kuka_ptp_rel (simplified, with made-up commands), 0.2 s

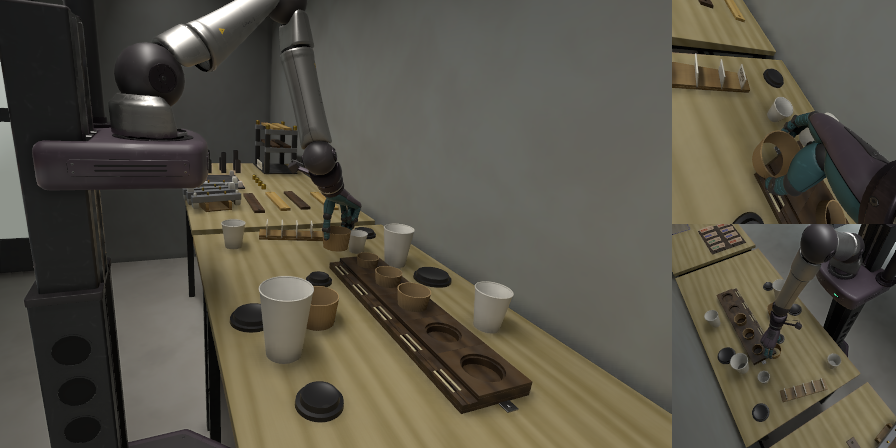R joints -22 58 -21 116 -44 -39 31, 494 87 98, -1 -1 -100, 86 50 -1, 69, tips 15 4 124, 24 88 125, 7 89 125, -10 40 59, -21 40 54. Torso joints 876. Base. Camera 68 -852 448, 39 87 -30, 92 -39 7

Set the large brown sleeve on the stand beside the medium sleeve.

PTP_REL {A1 5.68, A2 -1.34, A3 -1.82, A4 -0.75, A5 -8.58, A6 -1.36, A7 2.70}
GRIP(53.8)
SET_thumb({thumb_x -0.4, thumb_y -1.3, thumb_z -0.1})
SET_index({index_x 0.9, index_y 1.8, index_z 0.0})
SET_middle({middle_x 0.1, middle_y 1.5, middle_z 0.3})
